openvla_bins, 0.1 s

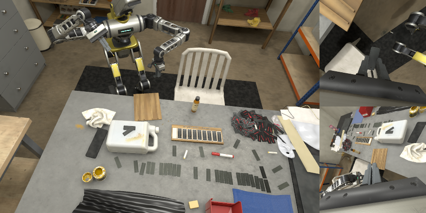R -292 -328 1107, 55 77 34, -82 57 2, 1. L -14 -248 1492, -4 59 81, -49 -72 49, 23. Base. Camera 1848, 4 -59 -81

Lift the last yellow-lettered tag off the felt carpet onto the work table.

128 128 128 128 128 128 1 128 128 128 128 128 128 31 146 129 137
